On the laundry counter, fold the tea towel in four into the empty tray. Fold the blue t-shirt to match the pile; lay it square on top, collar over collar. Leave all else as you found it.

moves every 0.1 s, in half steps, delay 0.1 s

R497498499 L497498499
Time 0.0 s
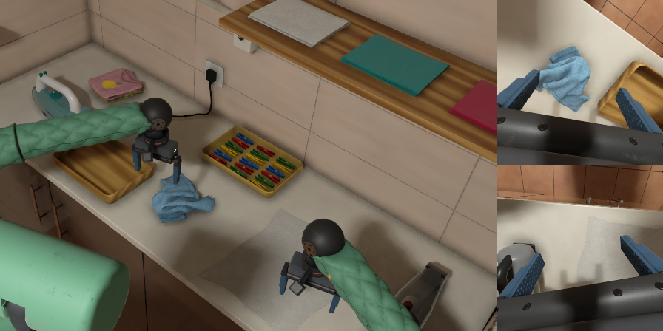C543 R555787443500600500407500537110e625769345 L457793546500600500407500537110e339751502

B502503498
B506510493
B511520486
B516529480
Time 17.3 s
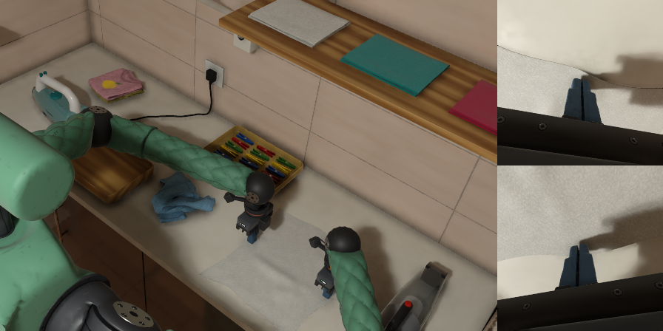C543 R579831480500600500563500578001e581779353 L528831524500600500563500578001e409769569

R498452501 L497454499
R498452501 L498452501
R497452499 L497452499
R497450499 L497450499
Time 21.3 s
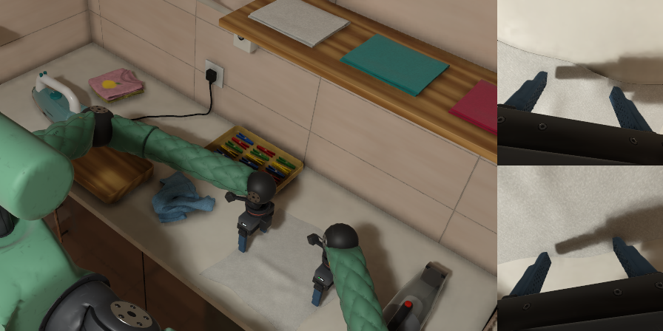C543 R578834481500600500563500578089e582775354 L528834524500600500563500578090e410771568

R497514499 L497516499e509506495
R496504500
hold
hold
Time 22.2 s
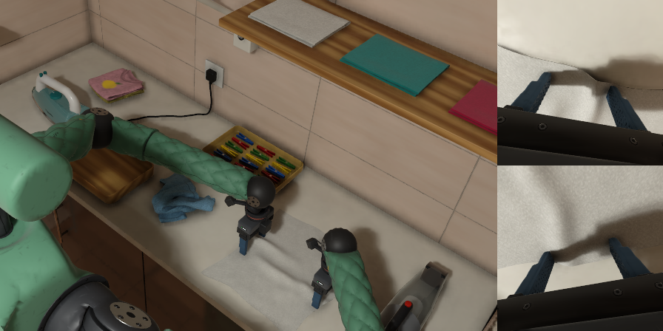C543 R578836481500600500563500578073e582776354 L529836524500600500563500578081e410771568

R497502499500500500503 L496502500500500500494
L497502499500500500504
hold
hold
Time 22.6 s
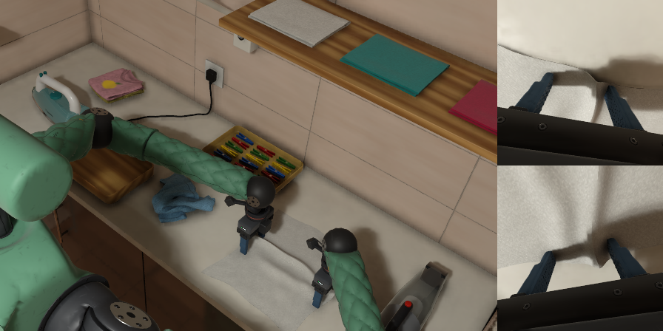C543 R578836481500600500563500578075e582776354 L529836524500600500563500578075e410771568

hold
R496502500500500500490 L496502500500500500490
R496502500500500500490 L496502500500500500490
R497502499500500500490 L496502500500500500490
R497502499499500498491 L496502500500500500490
hold
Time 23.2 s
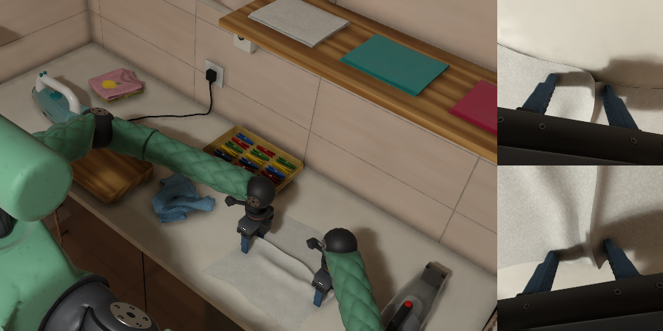C543 R578836481500600500563500578065e582776355 L529836524500600500563500578060e410771568

R496502497500500500500
hold
R497502499500500500504
hold
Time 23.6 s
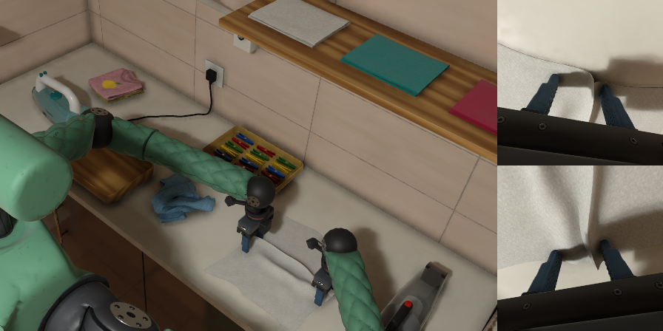C543 R578836481500600500563500578056e582776354 L529836524500600500563500578059e410771568

hold
hold
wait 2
R495502498500500500490 L496502500500500500490
R495502498500500500490 L496502500500500500490
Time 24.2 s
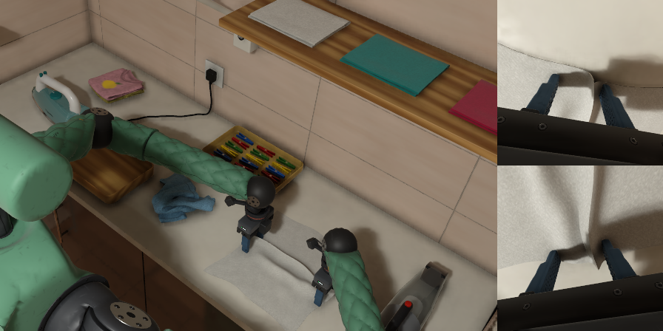C543 R578836481500600500563500578060e582776354 L529836524500600500563500578059e410771568

R497502499500500500490 L497502499500500500490
L497502499500500500490
R497502499499500498497
hold
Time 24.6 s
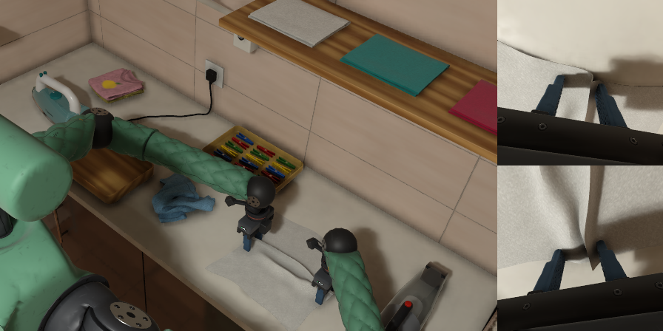C543 R578836481500600500563500578044e582776354 L529836524500600500563500578045e410771568

hold
L495502498
hold
L496502500
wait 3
R497502499500500500490 L496502500500500500490
R497502499500500500490 L496502500500500500490
R497502499500500500490 L496502500500500500490
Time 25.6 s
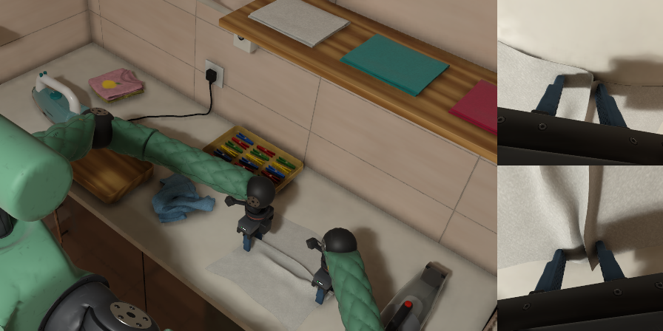C543 R578836481500600500563500578035e582776354 L529836524500600500563500578045e410771568

R496502497500500500494 L496502500500500500490
hold
hold
hold
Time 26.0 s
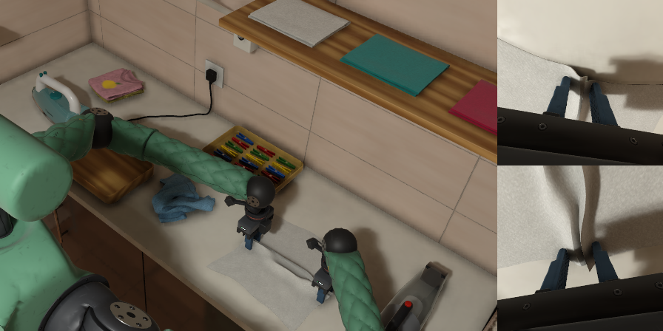C543 R578836481500600500563500578028e582776354 L529836524500600500563500578028e410771568

R497502499
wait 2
R497502499499500498490 L496502500500500500490
R497502499499500498490 L496502500500500500490
R497502499500500500490 L496502500500500500490
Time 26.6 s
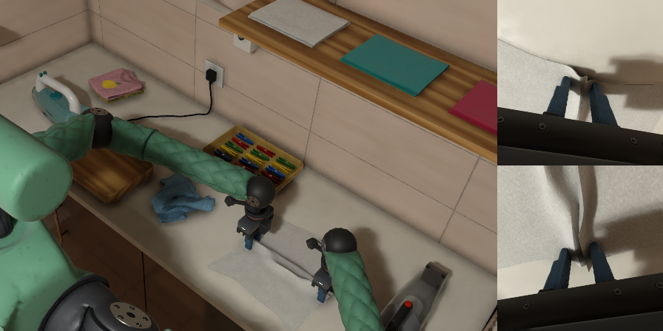C543 R578836481500600500563500578018e582776354 L529836524501600500563500578019e410771568

R497502499500500500495 L497502499500500500494
hold
L496502500
hold
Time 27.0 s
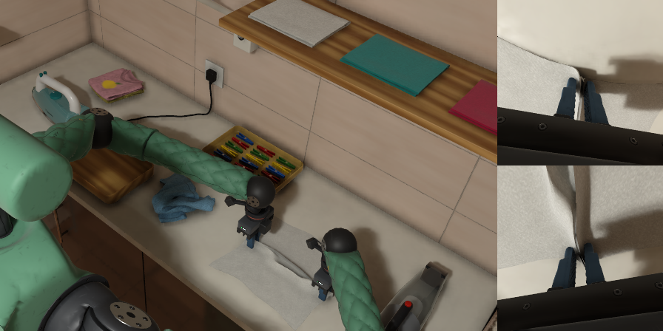C543 R578836481500600500563500578013e582776354 L529836523501600500563500578013e410771568

hold
L496502500
hold
L496502500500500500503
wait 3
L496502500501500502497
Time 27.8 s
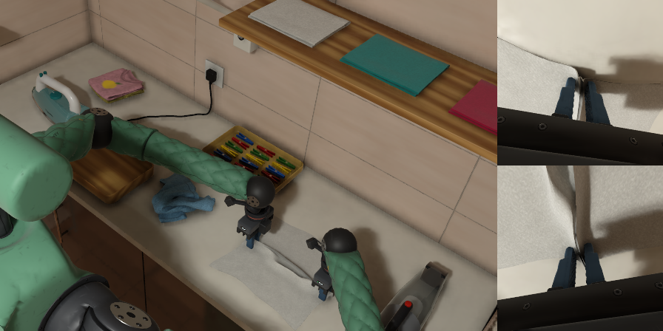C543 R578836481500600500563500578013e582776354 L529836523501600500563500578016e410771568

hold
hold
hold
R497502499500500500493 L496502500500500500494
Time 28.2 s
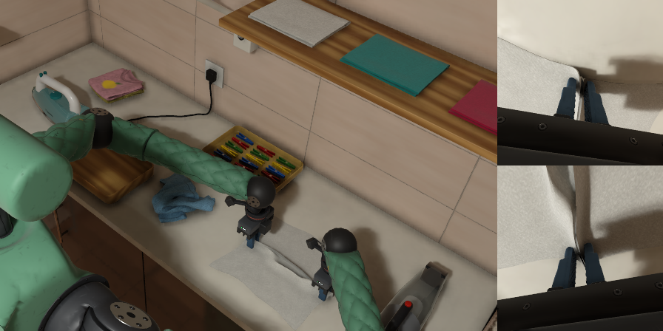C543 R578836481500600500563500578013e582776354 L529836523500600500563500578013e410771568

R497502499500500500493 L496502500500500500494
R496502497500500500493
hold
hold
hold
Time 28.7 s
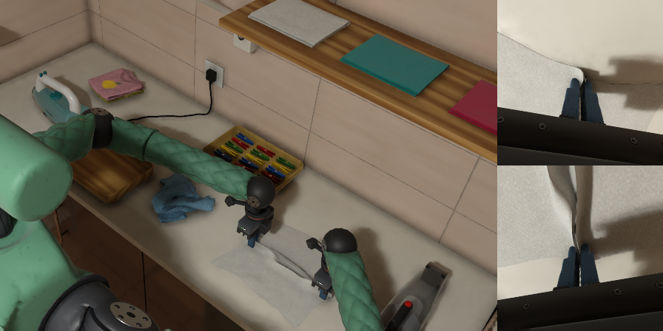C543 R578836481500600501563500578004e582776354 L529836523500600500563500578005e410771568

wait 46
R497498499 L496498500
R497494499 L496494500
R497484499 L496484500500500500495
R496470497 L496470500
R496460497 L496460500
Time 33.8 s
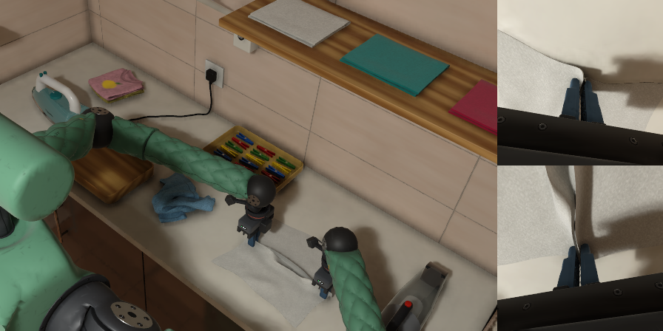C543 R578834481500600500563500578004e582775354 L529834524500600500563500578004e410770568

R497452499 L496454500
R499450498 L497450499
R499448498 L497448499
R497448499 L497450499
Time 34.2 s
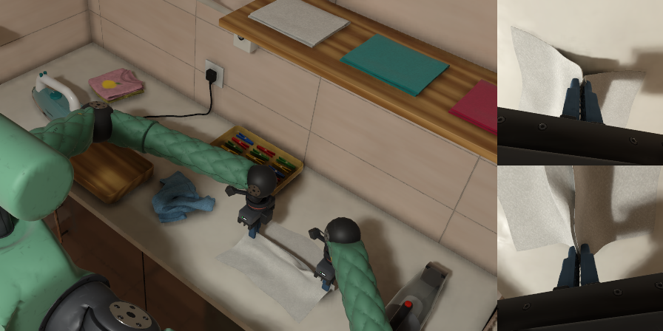C543 R578823481500600500563500578004e584772354 L528823523500600500563500578004e410766570

R500448500 L496448500
R500450500 L496448500e511474503
R497448499 L496448500
R497446499499500498500 L495448498
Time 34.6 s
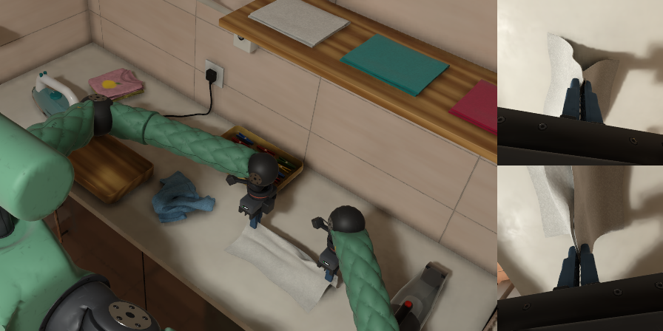C543 R578812481500600501563500578004e585768355 L528812524501600500563500578004e411760571

R497448499 L495448498
R500446500 L496448500
R500446500 L496448500
R500450500 L496450500
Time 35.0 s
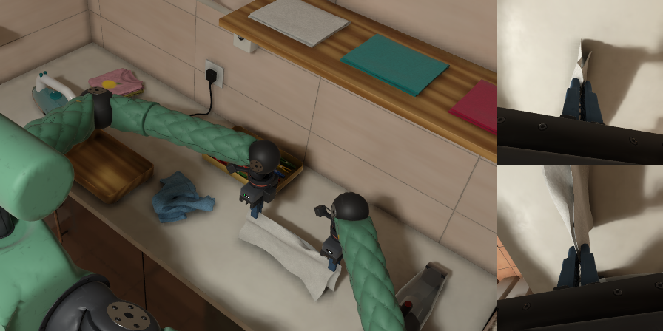C543 R578801481500600500563500578004e586765356 L528801523500600500563500578004e411755572

R500452500 L496454500
R499460498 L495462498
R497468499 L495468498
R498476501 L496476500
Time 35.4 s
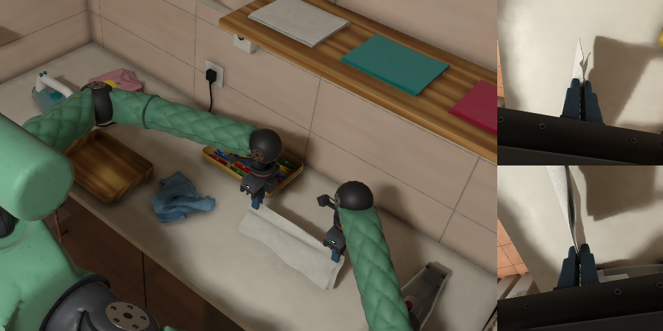C543 R579793481500600500563500578004e587762357 L528793523500600500563500578004e412751573

R500486500 L496486500
R499494498 L496492500
R497496499
L496498500
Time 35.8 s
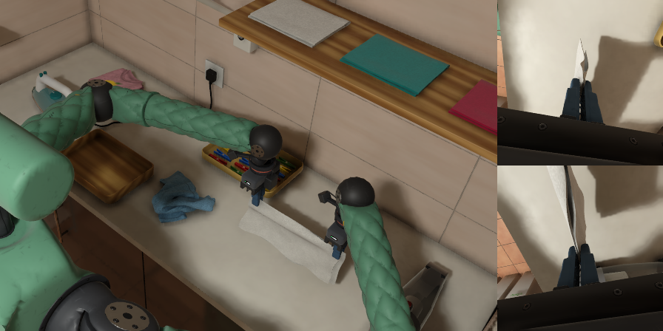C543 R579792481500600500563500578004e587762357 L528791523500600500563500578004e412750573

hold
hold
hold
hold
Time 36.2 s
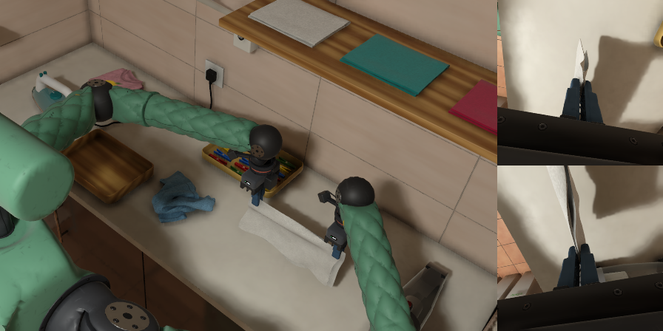C543 R579792481500600500563500578004e587762358 L528791523500600500563500578004e412750573

hold
hold
hold
hold
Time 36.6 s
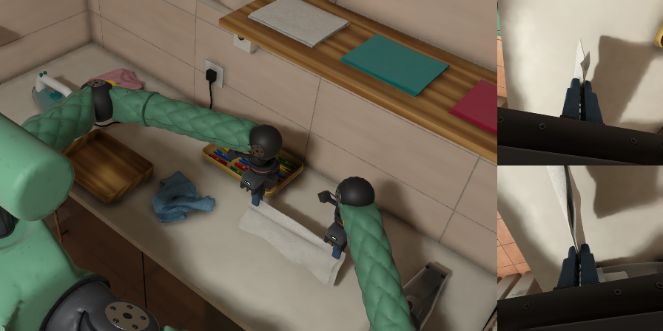C543 R579792481500600500563500578004e587762358 L528791523500600500563500578004e412750573

hold
hold
hold
hold
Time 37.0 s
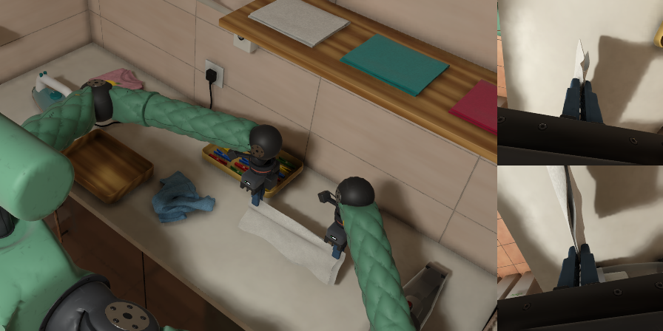C543 R579792481500600500563500578004e587762358 L528791523500600500563500578004e412750573

hold
hold
hold
R498498496500502500500 L498498501
R495498496500504500500 L499498503500502500500
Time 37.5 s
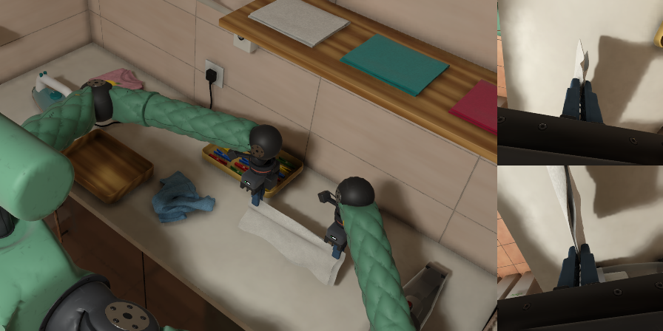C543 R579792481500600500563500578004e587762357 L528791523500600500563500578004e412750573

R492498493499506498500 L500498504500506500500
R490498490499510498500 L501498506502510499500
R486498487500514500500 L505498509502514499500e512494496
R482498484500516500500 L507498512500516500500e512494496
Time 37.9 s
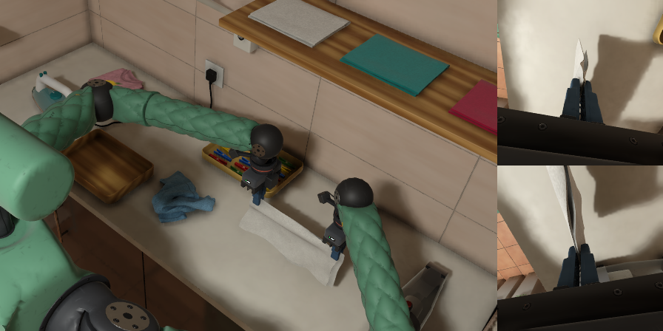C543 R577792480500600500568500574004e587762356 L529792524501600500567500574004e412749573

R479498482500520500500 L510498515500520500500
R476498481500522500500 L513500516500524500500
R472498479499526498500 L516500516501526502500
R469500476499530498500 L517500518503528501500
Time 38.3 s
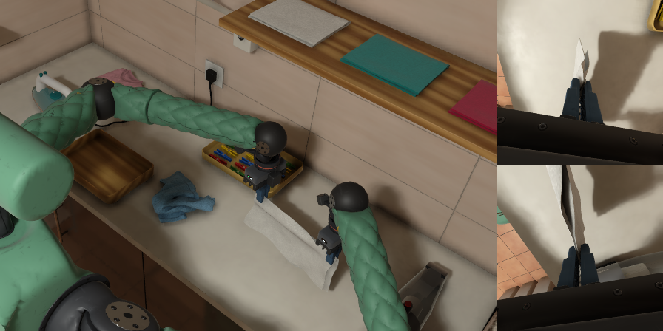C543 R573792476500600500578500562004e586762352 L532792527500600499578500562004e414748572

R465500478500530500500 L520498516502530499500
R464498479500530500500 L523498517500532500500
R463496482500530500500 L524498514500532500500
R461498482498530501500 L527498513502532499500
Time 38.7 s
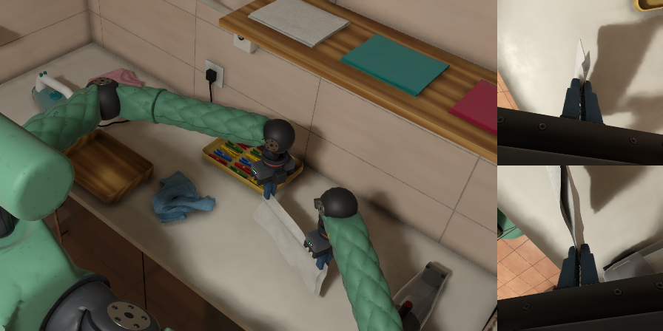C543 R566792471501600500590499543004e586762349 L537792531500600499590501543004e418747571

R462500484498532501500 L529500512502530499500
R461500487500530500500 L528500510502530499500
R460500490500530500500 L528500505502532499500
R459500491500532500500 L527498504500532500500e538492482
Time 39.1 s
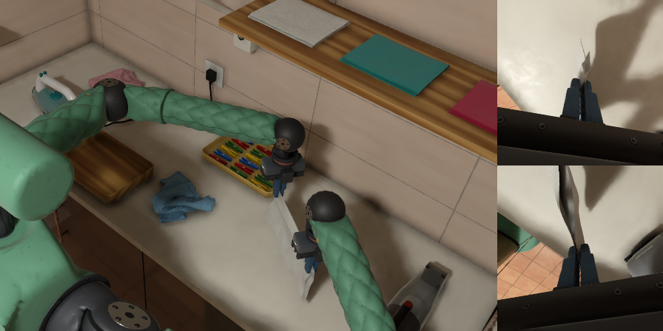C543 R558792468500600500598500521004e585763348 L544792533500600500598500521004e423746568

R459500492500532500500e499508514 L529500503499530498500
R459500495498530501500 L530500502501530497500
R460500497498530501500 L527500499502530499500
R458500498500530500500 L528500496502530499500
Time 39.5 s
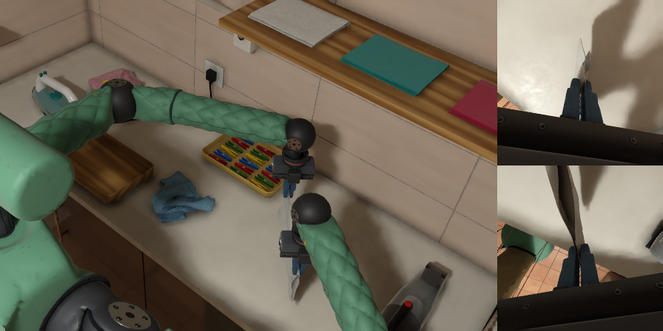C543 R550793467500600500600500498004e585765350 L551793533500600499600500498004e429744565

R459500500499530498500 L528498494502530499500
R458500502499530498500e504502525 L527498492500530500500
R458500507498530501500e509488525 L529500491500532500500
R461500508498530501500e505496527 L528502489501530497500
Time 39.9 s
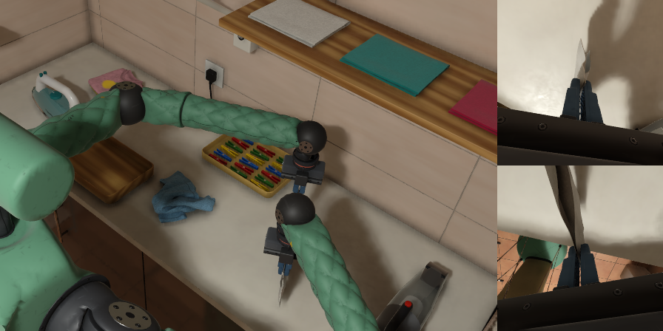C543 R542794468501600500597499474004e586765354 L558794532499600499597501475004e436743561

R461500508500530500500 L526500486501530497500
R463500511500528500500 L523500483502530499500
R465500512500526500500e503504530 L520500482502528499500
R469500510500524500500e507486526 L518500483502524499500
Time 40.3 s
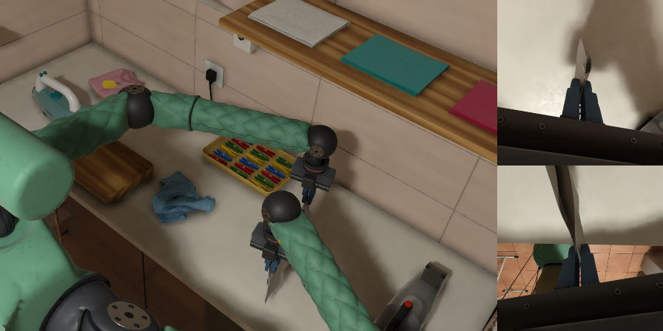C543 R534795470500600500589500454004e586766360 L565794528500600499589500454004e441743557

R475498509500520500500e503494523 L514500488500520500500
R478498510500518500500e502504520 L511500487500518500500
R481500508498514501500e499510519 L509498491499514498500
R485500506500510500500 L507498492499510498500
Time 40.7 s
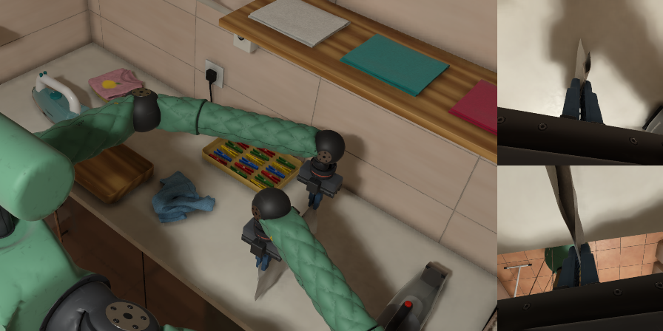C543 R530795472500600500580499441004e587765365 L568795526499600499581500441004e445743555

R488498504500506500500 L504498495502508499500
R489496501500504500500
L499496498
hold
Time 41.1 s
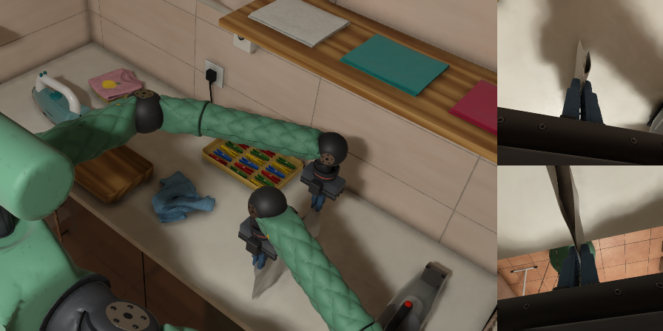C543 R528795473500600500578500437004e587766366 L570795525500600500578500437004e446742554

R497498499
hold
hold
R495498498 L496498500499500498500
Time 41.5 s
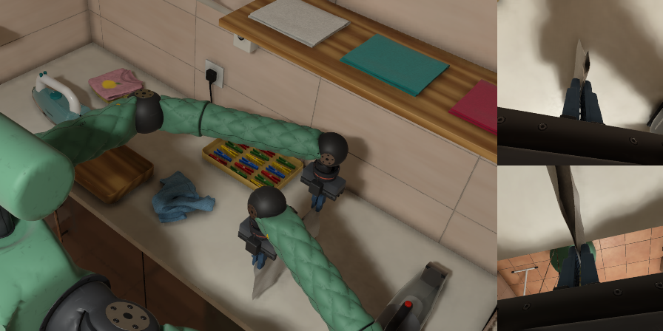C543 R528795473500600500578500437004e587766366 L570795525500600500578500437004e446742554

R495500498 L494500501
R492506502497500499500 L493504504499500498500
R490510503496500497500 L493508504498500496500
R489512506495500496500e501502518 L489514506497500495500
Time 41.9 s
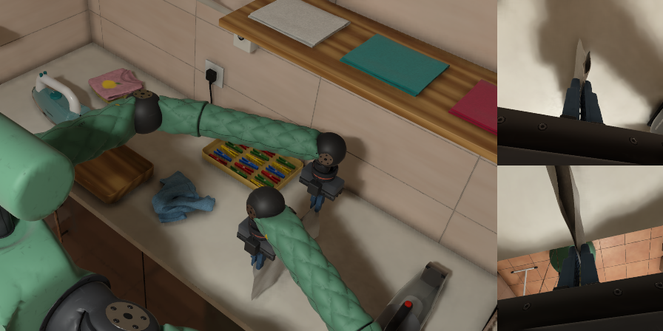C543 R527797474501600499578498437004e586767368 L569797525501600498578498438004e444744555

R486514508497500495500e502494521 L487516509497500495500
R482518510496500493500e505486529 L483516514494500494500
R479520511493500492500e506480540 L480518513493502490500
R476520515491500491500e505476552 L477522517492500489500
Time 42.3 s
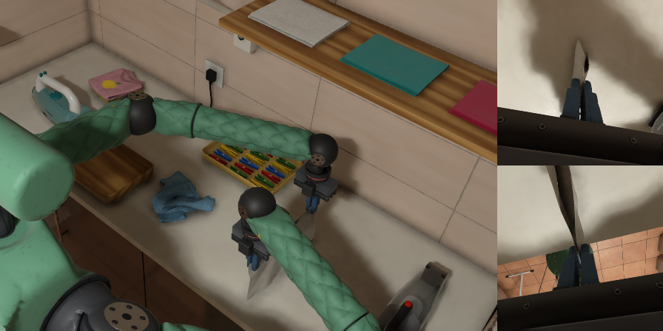C543 R524802476506600495577492437004e587764375 L566802528505600494578492437004e439748559

R474522519490500490500e506476558 L474522519492500489500
R472522520492500489500e503472564 L473520521492500489500
R471520518492500489500e501472565 L472522520492500489500
R473518517492500489500e499474564 L474520519492500489500
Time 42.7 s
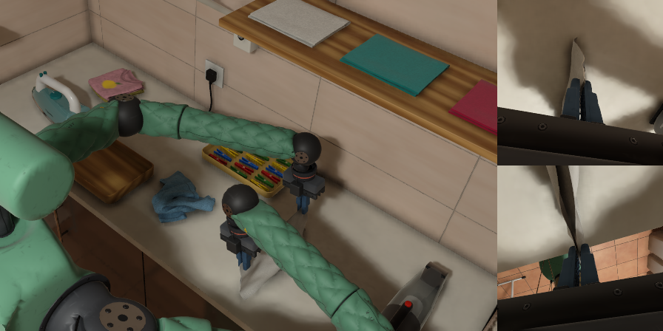C543 R519807481514598488576482438004e588757388 L561807532513598488577482438004e429755563

R473520517490500490500e496476568 L474520519492500489500
R474520519491500491500e494470569 L474518519491500487500
R474520519493500490500e491466571 L475520521491500487500
R473520517492500489500e489466572 L474522519491500487500
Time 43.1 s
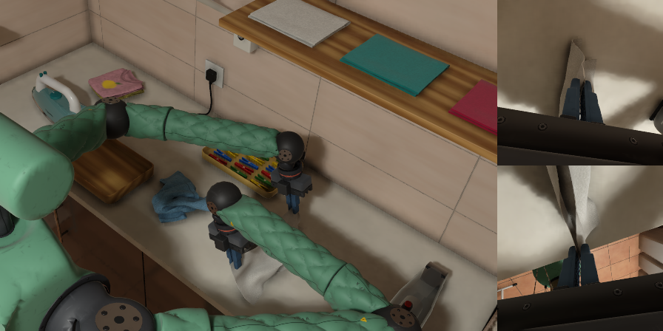C543 R514812485522596482574472439004e587750403 L555812536521596482575472440004e418762567

R471522518490500490500e482466580 L474522519491500487500
R473522517490500490500e482466576 L474522519491500487500
R474522519492500489500e476464581 L474522519491500487500
R473522517492500489500e473464581 L474524519491498487500
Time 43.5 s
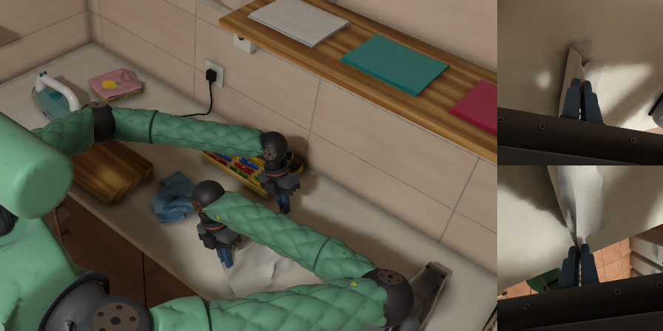C543 R509818489530592475571461442004e583742420 L550818540530592475572461442004e408769569

R473522517490500490500e470466580 L476522518491500487500
R475522516489500488500e468468579 L476522518491500487500
R475522516491500487500e461468583 L476524518491500487500
R475522516491500487500e456466583 L476522520490500485500
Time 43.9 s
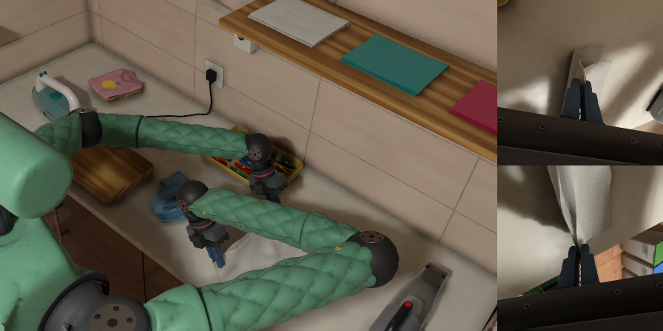C543 R504824493539587469567450445004e576734438 L545824545538587468567451445004e397776570

R475522516489500488500e452466583 L477522517488498486500
R476520515490500490500e449470578 L479520516489498488500e471534493
R477518512490500490500e456490565 L481520515491500487500
R482512512492500489500 L484510513493500488500
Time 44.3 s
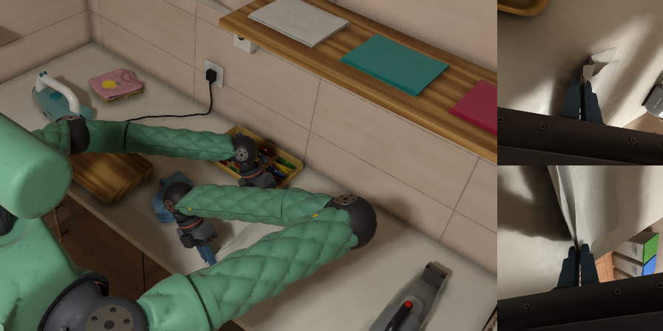C543 R499829497547580462562440450004e566727454 L540829549546580462562440450004e388782570

R483512507493500490500 L486512508493500490500
R487508505494500494500 L490504507493500492500
R490506503495500496500 L491506505496500493500
R494504501496500497500e485504522 L496502502497500495500
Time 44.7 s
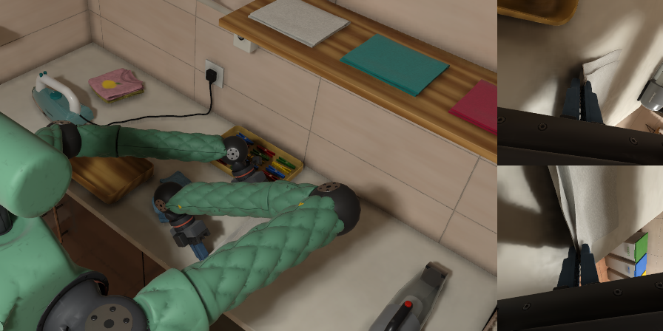C543 R496831499551575459558434453004e560729461 L537831551550575458559434452004e383787569

Re483490518 L497500499
R496498497499500498500e491494512 L499498498499498498500
Re491498509
R499498498
